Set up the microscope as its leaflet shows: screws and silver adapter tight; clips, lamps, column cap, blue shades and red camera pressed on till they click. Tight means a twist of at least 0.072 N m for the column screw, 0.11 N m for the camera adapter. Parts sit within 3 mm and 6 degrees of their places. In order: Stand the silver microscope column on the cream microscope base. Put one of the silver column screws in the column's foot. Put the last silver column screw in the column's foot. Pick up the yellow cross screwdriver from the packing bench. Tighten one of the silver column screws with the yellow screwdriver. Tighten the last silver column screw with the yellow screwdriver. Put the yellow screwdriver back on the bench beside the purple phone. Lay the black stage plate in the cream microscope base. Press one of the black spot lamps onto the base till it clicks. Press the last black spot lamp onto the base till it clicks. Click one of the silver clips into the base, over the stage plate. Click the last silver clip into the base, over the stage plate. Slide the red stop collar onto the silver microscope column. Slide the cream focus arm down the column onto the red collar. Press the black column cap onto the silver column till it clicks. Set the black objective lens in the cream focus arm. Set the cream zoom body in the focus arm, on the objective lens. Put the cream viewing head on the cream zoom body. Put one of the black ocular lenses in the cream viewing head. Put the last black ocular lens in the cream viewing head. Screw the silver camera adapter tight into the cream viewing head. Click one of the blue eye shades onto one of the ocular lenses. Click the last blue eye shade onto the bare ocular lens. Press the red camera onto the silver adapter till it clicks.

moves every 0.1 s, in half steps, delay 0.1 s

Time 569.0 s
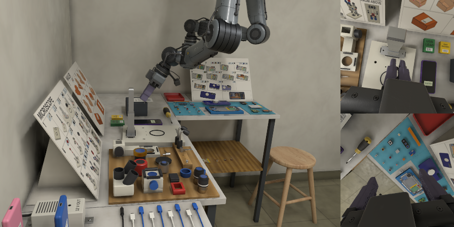C518 R532567675500600500533500594094e608516627 L470588567447585494490500599008e539515499

L462560523
L468582508e499510540
L470592498e492508540
L471592496502502499500
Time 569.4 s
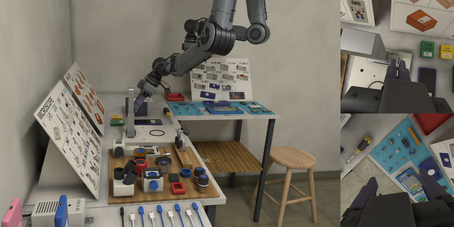C518 R532567675500600500533500594094e608516627 L462605570447585494490501599008e537518510

L477574498
L485554497
L492528496
hold
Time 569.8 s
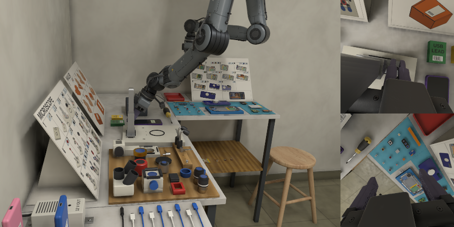C518 R532567675500600500533500594094e608516627 L458617570447585495490500600008e534518518

hold
hold
L500500500
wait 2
L500506500
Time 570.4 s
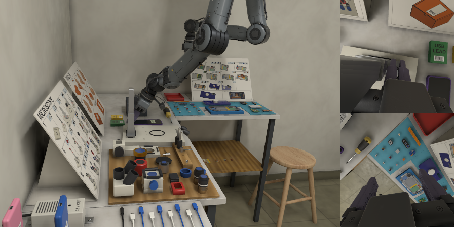C518 R532567675500600500533500594094e608516627 L459617570447585495490500600008e534518518

L500512500
L500510500
L498508501
hold
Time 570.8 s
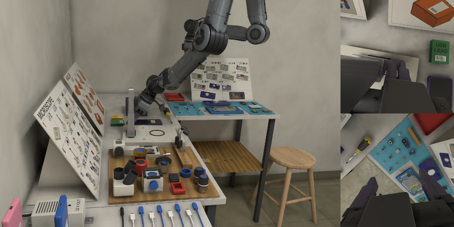C518 R532567675500600500533500594094e608516627 L458619570447585495490500600008e534518519

hold
hold
hold
L502506499
L502512499
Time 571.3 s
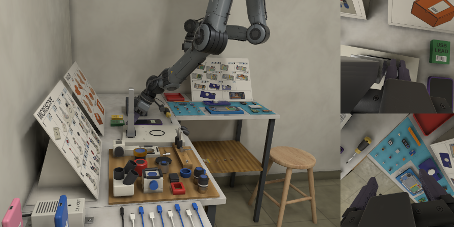C518 R532567675500600500533500594094e608516627 L458619570447585495490500600008e534518520

hold
hold
hold
L499502498498500501510
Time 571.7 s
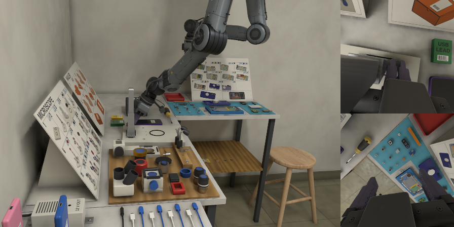C518 R532567675500600500533500594094e608516627 L459621570448585495490500600008e534518521

L499502498498500501505
hold
hold
L500502500
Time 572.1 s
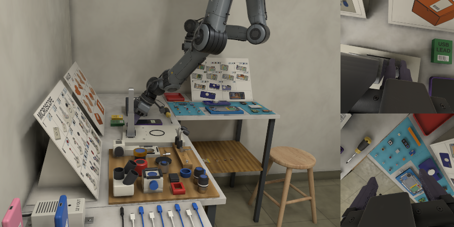C518 R532567675500600500533500594094e608516627 L458621570447585495490500600018e534518521

hold
hold
hold
L518484500
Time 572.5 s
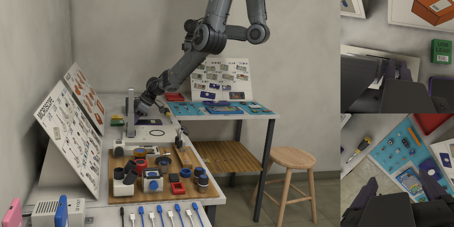C518 R532567675500600500533500594094e608516627 L458621570447585495490500600013e534518521

L537468501500500500500
L547462501
L545462495
L539474476
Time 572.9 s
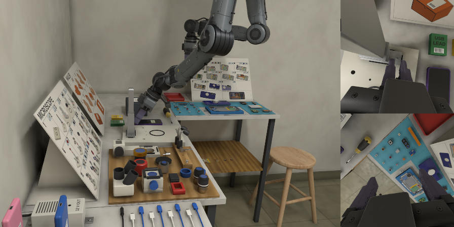C518 R532567675500600500533500594094e608516627 L467613570447585495490500600013e540518513

L538490451500498500500e524490444
L543496426e527484432
L549498414500498500500e535480423
L552500409500498500500e537476421
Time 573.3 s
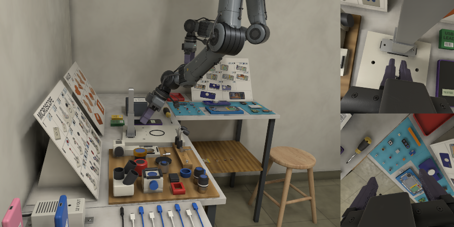C518 R532567675500600500533500594094e608516627 L477611556447585494489500599013e547515499

L552498409e535470425
L552498409501498502500e533466429
L552500409500496500500e531464434
L552502409e526462437
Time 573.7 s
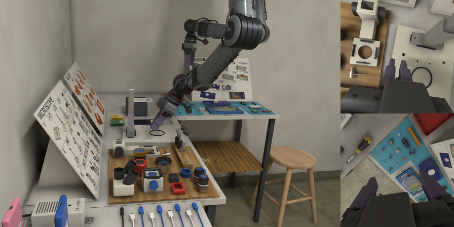C518 R532567675500600500533500594094e608516627 L489611535447585493487500599013e554508483

L552500409e523458440
L551502407500498500500e523458445
L552504409e519458451
L552506409500498500500e516460456
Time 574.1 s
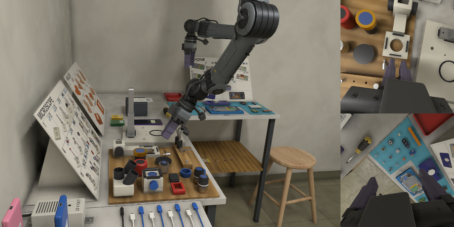C518 R532567675500600500533500594094e608516627 L501611516448585493486500599013e559498470

L552508409498496501500e515462462
L550512410
L548514417500498500500
L538512433
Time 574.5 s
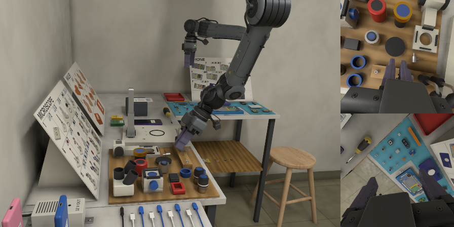C518 R532567675500600500533500594094e608516627 L512614496447585491484500599013e563491463

L528508452
L514504476
hold
hold
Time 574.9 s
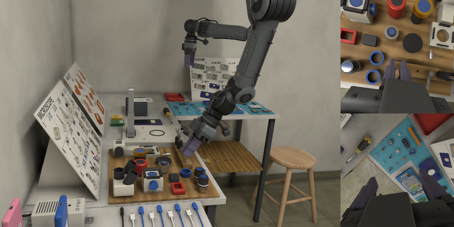C518 R532567675500600500533500594094e608516627 L516615490448585491484500599013e564489462

hold
hold
L500512500
L501522502
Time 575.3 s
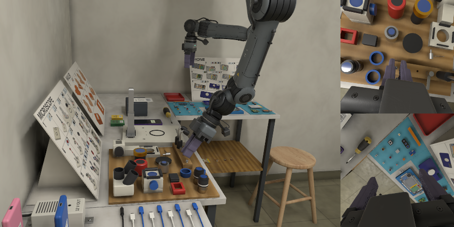C518 R532567675500600500533500594094e608516627 L516616490448585491484500599013e564490462

L501524502
L500522500
L502512499
hold
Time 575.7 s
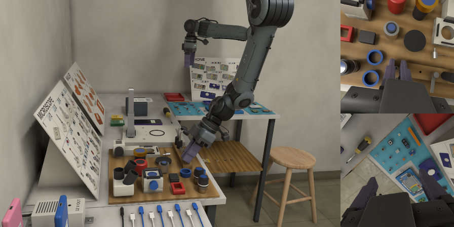C518 R532567675500600500533500594094e608516627 L516620490448585491484500599013e564493465

L500500500
L500500500500500500487
hold
L500500500
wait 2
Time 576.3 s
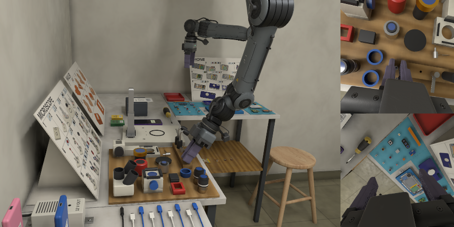C518 R532567675500600500533500594094e608516627 L516620490448585491484500599009e564493465

hold
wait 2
L498484501
L495470507
L481470521
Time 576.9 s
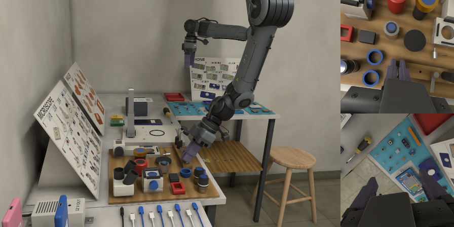C518 R532567675500600500533500594094e608516627 L516618490448585491484501599008e564491463

L465476536e483498495
L447478556e477508503
L436476570500502500500e475518510
L431480577500504500500
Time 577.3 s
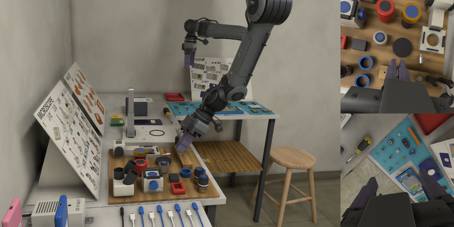C518 R532567675500600500533500594094e608516627 L507612499448585491484500599008e560492464

L429486578
L428492579500502500500
L426496581501502502500
L428500579
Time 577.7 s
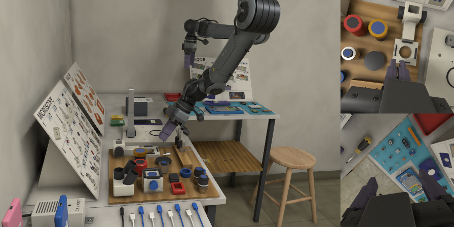C518 R532567675500600500533500594094e608516627 L491609517447585492486500599008e555501472

L429504578500504500500e460540553
L429510578e457538558
L428514576502502499500e459538567
L434522577502502499500e458536572
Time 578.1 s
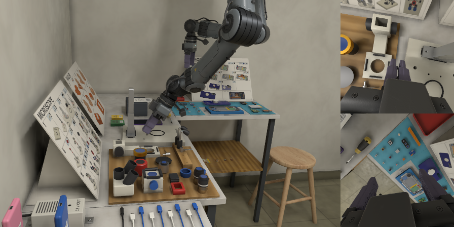C518 R532567675500600500533500594094e608516627 L475611534447584494488500599008e546509485

L437524572
L449522557500502500500
L465516539500502500500
L484510518
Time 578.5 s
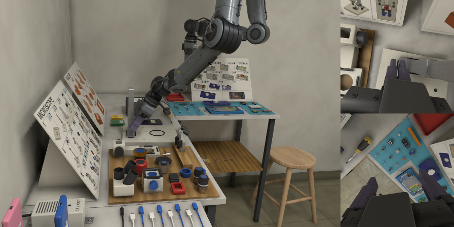C518 R532567676500600500533500594094e608516627 L462616548447585494490500599008e538515499

hold
hold
hold
L500500500
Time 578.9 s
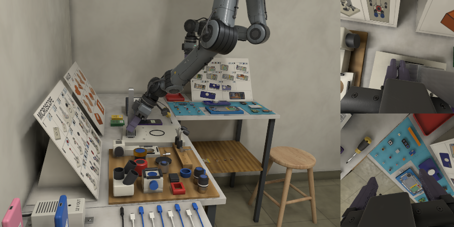C518 R532567675500600500533500594094e608516627 L461617549447585495490500599008e538515500

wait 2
L500506500
L498510501
L500510503
L501508502
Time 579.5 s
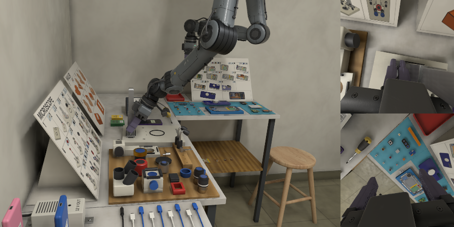C518 R532567675500600500533500594094e608516627 L461618549447585495490500599008e537515501

hold
hold
hold
L499506498
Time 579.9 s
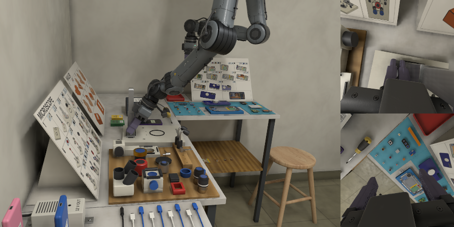C518 R532567675500600500533500594094e608516627 L461619549447585495490500599008e537515502

L499512498
hold
L499502498
hold
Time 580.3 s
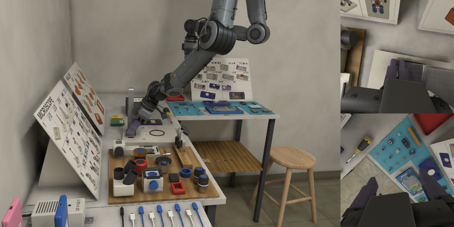C518 R532567675500600500533500594094e608516627 L461621549447585495490500599008e537516503

hold
L499502498500500500510
L499502498500500500505
hold
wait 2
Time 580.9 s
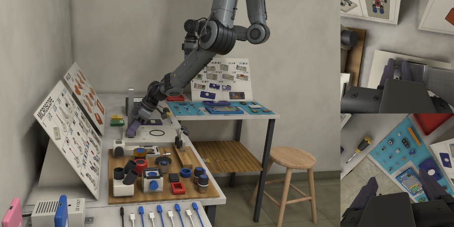C518 R532567675500600500533500594094e608516627 L461621549447585495490500599013e537516503

hold
hold
hold
R490518485500480500460 L519482505
R478536469500458500460 L538464505
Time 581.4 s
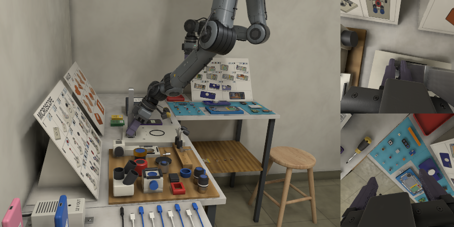C518 R531568674500600500528500596094e608516627 L462619549447585495490500599013e538515501

R469554453500436500460 L545460502499500498500
R462566443500420500463 L539464504
R456572440500412500500 L524478504
R455572439498410501500
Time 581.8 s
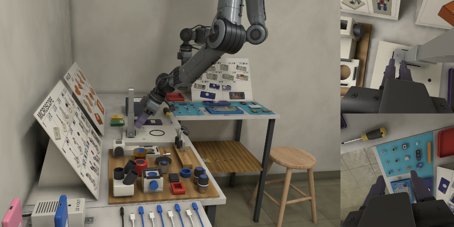C518 R523582662501600500472500596054e608517634 L470612550448585495490500599013e543514495

R457572437498408501500
R454572437500408503500
R455572439498410501500
R457572437498410501500
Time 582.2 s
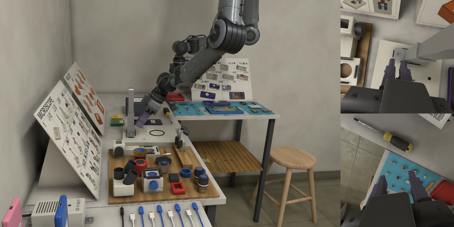C518 R514598649500600500417500556050e599518648 L470612550447585494490500599013e543514495

R457570437498410501500
R459566443500412500500
R466554455500428500500
R476538468498450501500
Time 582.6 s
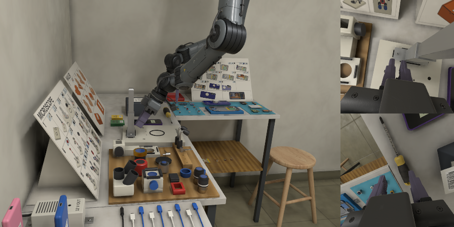C518 R506613636501600501400501496050e581517657 L470612550447585494490500599013e543514495

R489520483498474501500
hold
hold
R498500501500500500500
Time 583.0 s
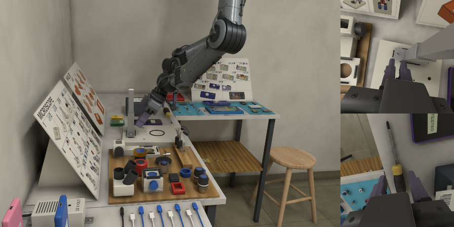C518 R504615634500600500401500485050e577517658 L470612550447585494490500599013e543514495

R499500498
R499502498
R502516499
R502532499
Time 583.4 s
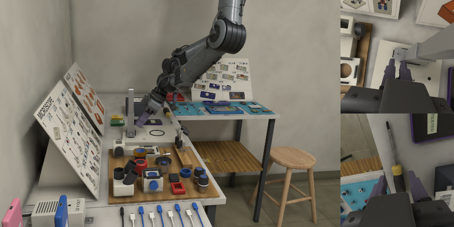C518 R504617634500600500401500485050e576517658 L470612550447585494490500599013e543514495

R502544499
R499548498
R500542500
R498532501
